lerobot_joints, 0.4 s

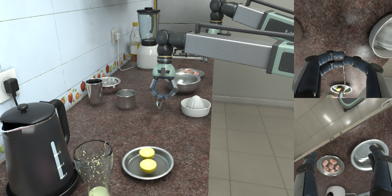R joints 27 106 99 0 -103 -90, 506 -402 1075, 4 -2 -100, 45 89 0, 126, tips 0 -75 146, 12 74 147, -12 74 147. L joints -22 93 265 -10 -97 25, 685 -41 976, 0 19 -98, -100 -6 -2, 0, tips 0 8 129, 12 -5 130, -12 -4 130. Torso joints 669. Camera 507 864 1382, 24 -89 -40, -97 -25 -2
{"right_j1.pos": 26.9, "right_j2.pos": 105.7, "right_j3.pos": 99.3, "right_j4.pos": -0.1, "right_j5.pos": -103.1, "right_j6.pos": -89.9, "right_grip.pos": 100, "right_thumb_x.pos": 0.0, "right_thumb_y.pos": -74.9, "right_thumb_z.pos": 145.6, "right_index_x.pos": 11.5, "right_index_y.pos": 73.6, "right_index_z.pos": 146.7, "right_middle_x.pos": -11.5, "right_middle_y.pos": 73.6, "right_middle_z.pos": 146.7, "left_j1.pos": -22.1, "left_j2.pos": 93.1, "left_j3.pos": 264.6, "left_j4.pos": -10.3, "left_j5.pos": -96.9, "left_j6.pos": 25.0, "left_grip.pos": 0, "left_thumb_x.pos": 0.0, "left_thumb_y.pos": 8.4, "left_thumb_z.pos": 128.9, "left_index_x.pos": 11.5, "left_index_y.pos": -4.6, "left_index_z.pos": 129.7, "left_middle_x.pos": -11.5, "left_middle_y.pos": -4.4, "left_middle_z.pos": 129.7, "t1.pos": 669.2}

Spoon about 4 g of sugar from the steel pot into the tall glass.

{"right_j1.pos": 26.9, "right_j2.pos": 105.7, "right_j3.pos": 99.3, "right_j4.pos": -0.1, "right_j5.pos": -103.1, "right_j6.pos": -89.9, "right_grip.pos": 100, "right_thumb_x.pos": 0.0, "right_thumb_y.pos": -74.9, "right_thumb_z.pos": 145.6, "right_index_x.pos": 11.5, "right_index_y.pos": 73.6, "right_index_z.pos": 146.8, "right_middle_x.pos": -11.5, "right_middle_y.pos": 73.6, "right_middle_z.pos": 146.8, "left_j1.pos": -24.6, "left_j2.pos": 93.0, "left_j3.pos": 267.0, "left_j4.pos": -21.4, "left_j5.pos": -98.3, "left_j6.pos": 3.6, "left_grip.pos": 0, "left_thumb_x.pos": 0.0, "left_thumb_y.pos": -5.1, "left_thumb_z.pos": 118.0, "left_index_x.pos": 11.5, "left_index_y.pos": 6.5, "left_index_z.pos": 124.1, "left_middle_x.pos": -11.5, "left_middle_y.pos": 3.5, "left_middle_z.pos": 125.4, "t1.pos": 669.2}
